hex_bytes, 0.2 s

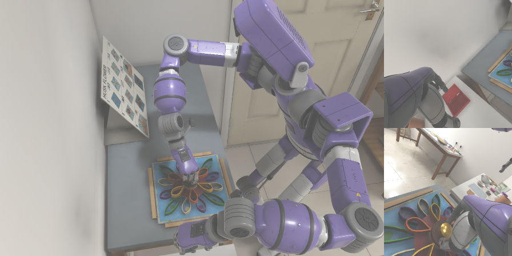R -14 1039 714, 0 100 0, 48 0 -88, 19, tips 15 23 124, 15 70 125, 6 45 63, -10 42 57. L -3 885 388, 0 100 -1, 100 0 -8, 41, tips 15 -8 124, 15 -85 125, 6 -43 74, -10 -41 66. Base. Camera 1106, 0 74 68, 100 1 0

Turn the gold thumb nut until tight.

8027F87FB8017FA40EC368007EB80180282E8018007F98228007F081F80080080080080080093F800800800800800800800800800800800800800800800
